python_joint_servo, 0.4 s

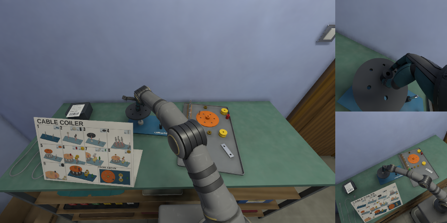R joints -27 48 3 56 -18 35 54, 638 315 150, 6 34 -94, 99 -14 1, 14, tips 13 20 104, 13 55 105, 6 38 53. Torso joints 517. Base. Camera 24 158 675, 74 -1 -68, -2 -100 0
arm.servo_j([-0.477, 0.841, 0.049, 0.984, -0.310, 0.616, 0.939])
arm.gripper.move(0.014)
arm.move_thumb(0.013, 0.020, 0.104)
arm.move_index(0.013, 0.055, 0.105)
arm.move_middle(0.006, 0.038, 0.053)
torso.move(0.517)
base.move(0.000, 0.000, 0.000)

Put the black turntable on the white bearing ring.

arm.servo_j([-0.485, 0.865, 0.033, 1.021, -0.319, 0.557, 0.962])
arm.gripper.move(0.000)
arm.move_thumb(0.014, 0.031, 0.102)
arm.move_index(0.014, 0.045, 0.103)
